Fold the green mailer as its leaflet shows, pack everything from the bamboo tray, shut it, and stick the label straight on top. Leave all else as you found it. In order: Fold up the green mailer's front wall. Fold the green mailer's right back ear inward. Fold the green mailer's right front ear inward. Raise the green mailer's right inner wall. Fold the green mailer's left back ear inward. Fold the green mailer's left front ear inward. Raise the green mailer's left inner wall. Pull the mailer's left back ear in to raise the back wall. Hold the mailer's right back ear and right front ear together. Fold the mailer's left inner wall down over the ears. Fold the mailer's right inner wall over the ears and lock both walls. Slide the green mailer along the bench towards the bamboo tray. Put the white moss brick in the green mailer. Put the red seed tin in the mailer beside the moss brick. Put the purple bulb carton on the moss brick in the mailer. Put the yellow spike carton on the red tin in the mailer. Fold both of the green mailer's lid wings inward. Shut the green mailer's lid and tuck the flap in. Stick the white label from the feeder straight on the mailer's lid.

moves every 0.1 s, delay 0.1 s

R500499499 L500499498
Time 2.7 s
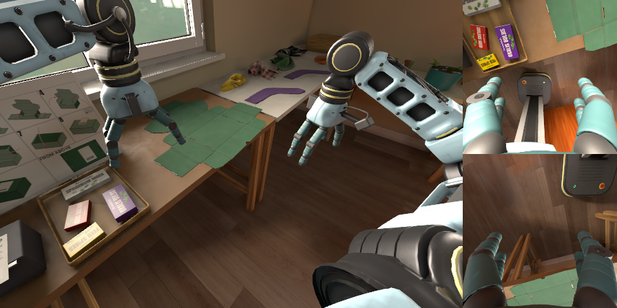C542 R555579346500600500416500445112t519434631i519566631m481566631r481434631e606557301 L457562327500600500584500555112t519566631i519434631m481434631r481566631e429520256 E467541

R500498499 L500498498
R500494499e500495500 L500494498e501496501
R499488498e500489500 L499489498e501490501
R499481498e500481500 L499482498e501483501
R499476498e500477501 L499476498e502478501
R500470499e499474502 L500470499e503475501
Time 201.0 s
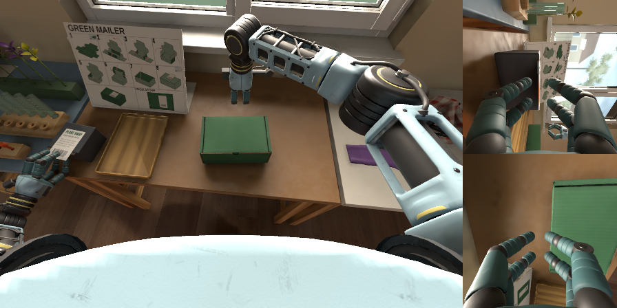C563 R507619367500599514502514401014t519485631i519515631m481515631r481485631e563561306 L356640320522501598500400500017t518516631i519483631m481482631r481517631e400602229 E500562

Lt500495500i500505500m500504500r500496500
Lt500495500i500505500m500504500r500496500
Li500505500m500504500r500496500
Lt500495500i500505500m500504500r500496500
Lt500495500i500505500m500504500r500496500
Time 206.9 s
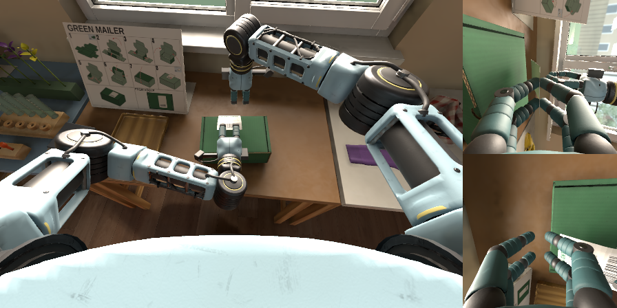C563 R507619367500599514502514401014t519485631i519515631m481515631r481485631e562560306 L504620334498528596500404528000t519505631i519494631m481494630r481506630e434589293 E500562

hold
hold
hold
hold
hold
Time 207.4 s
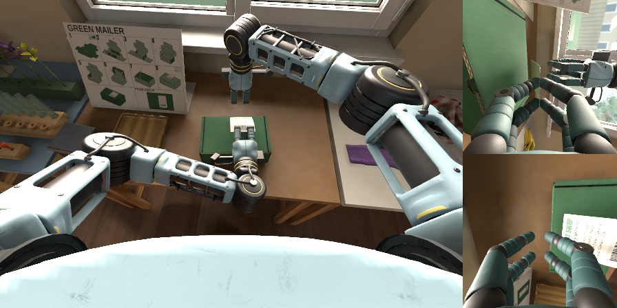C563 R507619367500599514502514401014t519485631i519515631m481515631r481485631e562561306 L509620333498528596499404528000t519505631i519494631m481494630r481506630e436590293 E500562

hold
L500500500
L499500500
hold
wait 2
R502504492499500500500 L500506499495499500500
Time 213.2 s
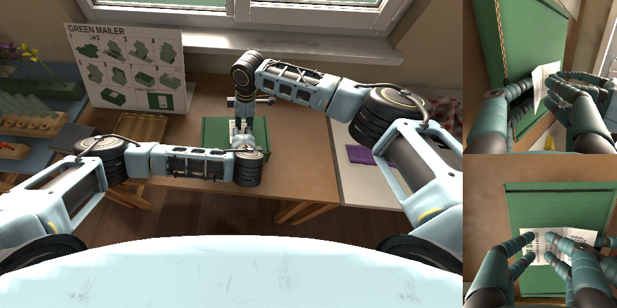C562 R510635351500600501502501400014t518485631i519515631m481514631r481485631e570569304 L508632333497567574497425567014t519514631i519484631m481485631r481514631e434590293 E500562

Rr500498500 L500499491
L500499488i500502500
L500498485
L500497483
L500496485
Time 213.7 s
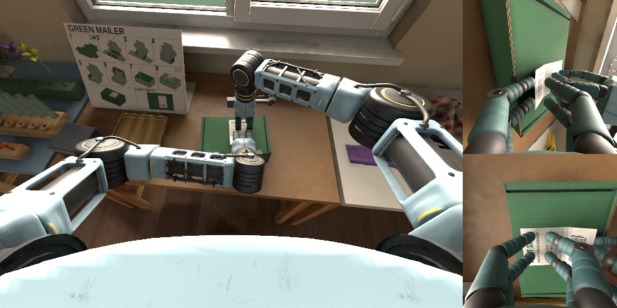C562 R510635351500600501502501400014t518485631i519515631m481515631r481484631e570569304 L508632329498567575497425567013t519514631i519486631m481485631r481514631e434591292 E500562

R500505500t500497500 L499495486i500499500
R500500500 L495493487500502500500
R500495499 L490492489500505500500
R497492494t500498501r500500501 L481491495500509500500
R494490488t501500500i500498500m500499500r500502500 L472491499500512500500
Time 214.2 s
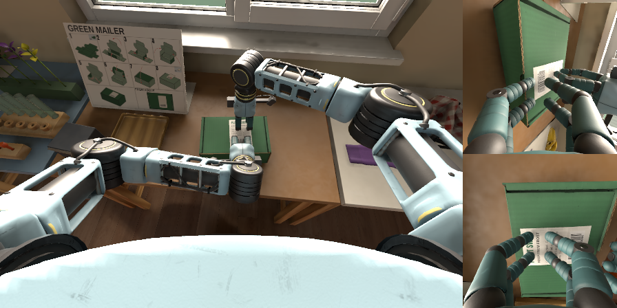C563 R510634350500600500502500400017t518483631i519515631m481516632r481483631e570568303 L506629323501567574500426567013t519514631i519485631m481485631r481514631e430591291 E500562

R490492480501500500500t500507498i500491497m500490496r500510497 L464489502500516500500
R488497477502500500500t500502499i500499500m500499499r500501499 L457488504500518500500
R490504482t500501500i500502501r500499500 L453487505500520500500
R493509489 L450487506500522500500
R496511496i500503501 L449486506500523500500
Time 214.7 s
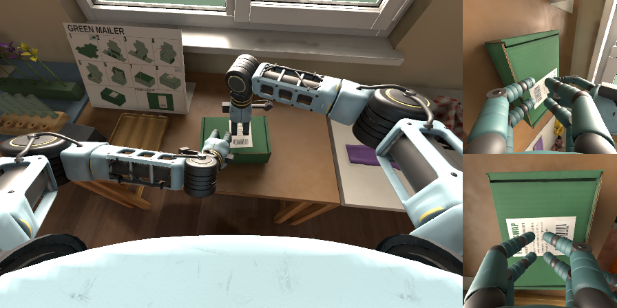C563 R507633344500600502502502400013t519485631i519514631m481514631r481486631e572569303 L490625325520567572517426565013t519514631i519485631m481485631r481514631e403579286 E500562

R498511498 L449486506500523500500
R500508498 L449486506500523500500
R501505498 L449486505500523500500
R501501499e499497501 L449486506500523500500
R501496499 L452486507500521500500
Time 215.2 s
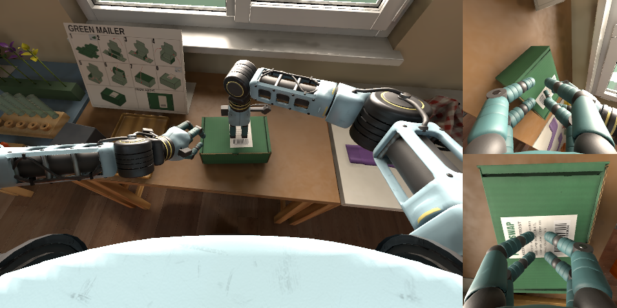C562 R506635344500600503502503400014t519484631i519514631m481515631r481485631e571570304 L470620328541568561538426556013t519514631i519485631m481485631r481514631e380561265 E500562

R501492499 L466488506501515499500
R502489499 L482491504
hold
hold
hold
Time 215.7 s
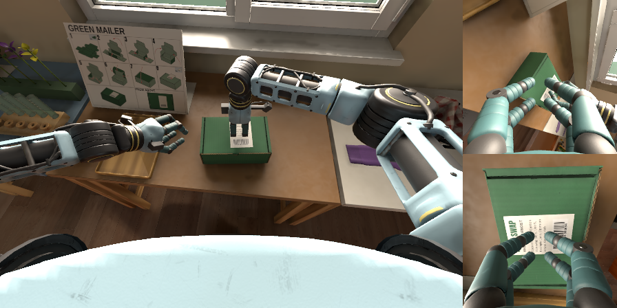C563 R506633344500600502502502400014t519485631i519515631m481515631r481484631e572568304 L461617329549567556544426550013t519514631i519485631m481485631r481514631e376555255 E500562

hold
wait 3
R502499499 L502500499
hold
hold
hold
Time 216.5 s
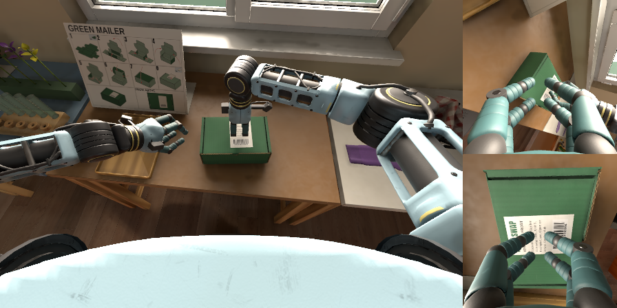C563 R507632344500600502502502400014t519485631i519515631m481515631r481484631e572568303 L461617329549567556544426550013t519514631i519485631m481485631r481514631e376555255 E500562

R502500499t500494500i500506500m500506500r500494500
R503500499t500482500i500518500m500518500r500482500
Rt500478500i500522500m500522500r500478500
R502501499
hold
R501501499
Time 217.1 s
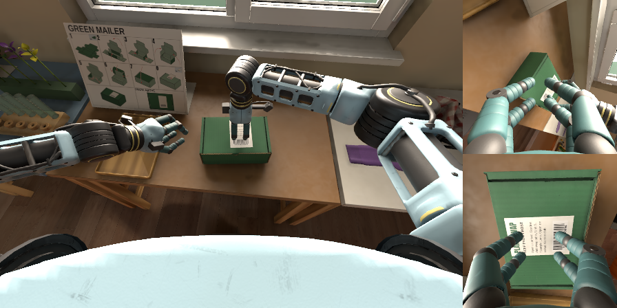C563 R507633344500600502502502400055t519464631i519535631m481535631r481465631e573568303 L461617329549567556544426550013t519514631i519485631m481485631r481514631e376555255 E500562

R501501499
hold
R501501499
R501501499
R501501499
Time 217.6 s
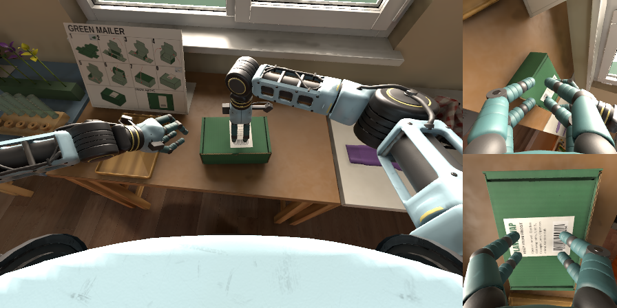C563 R507633344500600502502502400059t519462631i519537631m481537631r481462631e572568303 L461617329549567556544426550013t519514631i519485631m481485631r481514631e376555255 E500562

R501501499
R501501499
R501502499
R501502499
R501503499
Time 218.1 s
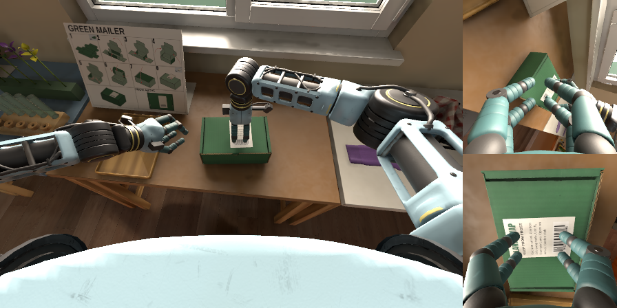C563 R507634344500600502502502400059t519462631i519537631m481537631r481462631e572569303 L461617329549567556544426550013t519514631i519485631m481485631r481514631e376555255 E500562

R501504499
R501505499
R501506499
R501505499
hold
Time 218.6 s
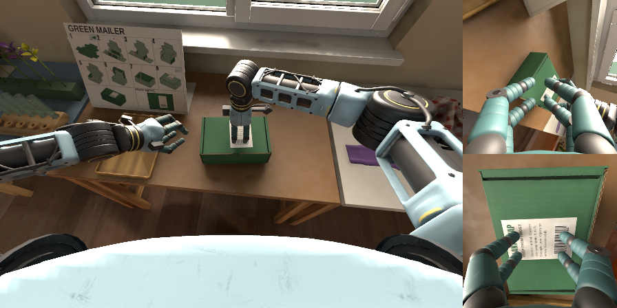C563 R507635344500600503502503400059t519462631i519537631m481537631r481462631e572569303 L461617329549567556544426550013t519514631i519485631m481485631r481514631e376555256 E500562

R501505499i500501500
hold
Rt499500500
Ri500501500
hold
R501498498m500501500 Lt500513500i500488500m500488500r500513500
R501485498 Lt500524500i500477500m500477500r500524500
R503474498t500500501
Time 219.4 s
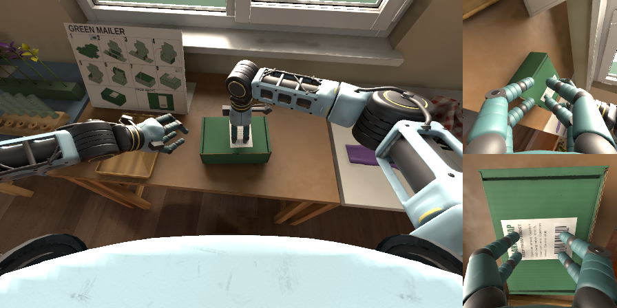C563 R507634344500600502502502400060t518462631i519538631m481538631r481462631e572569303 L461617329549567555544426550042t519530631i519472632m481472631r481528631e376555255 E500562

R506466498 Lm500485500r500515500
R513468497501500500500t501500500
R521475497
R530482497 Lm500499500
R537486497501500500500
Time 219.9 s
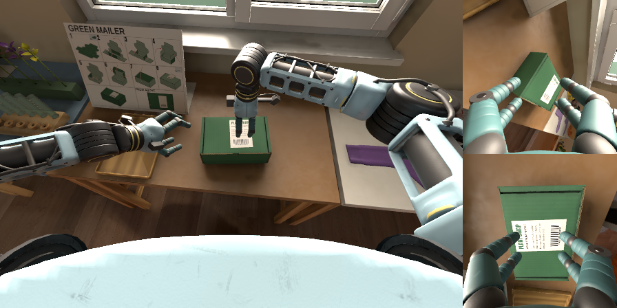C563 R514623343500600504502504400060t519462631i519538631m481538631r481462631e579564303 L461617329549567556544426550060t519538631i519462631m481462631r481538631e376555255 E500562

R545488496502500500500
R553488495503500500500e544489483
R560487494503500500500
R564485494503500500500
R567485494503500500500
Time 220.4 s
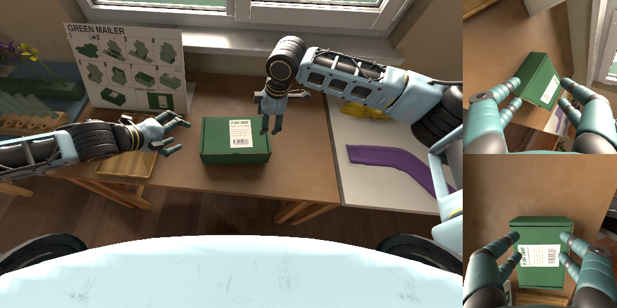C563 R533618342499600508502508400060t519462631i519538631m481538631r481462631e597560295 L461617329550567556544426550060t519538631i519462631m481462631r481538631e376555255 E500562

R568484494503500499500
R558487495
R537491496501500499500
hold
hold
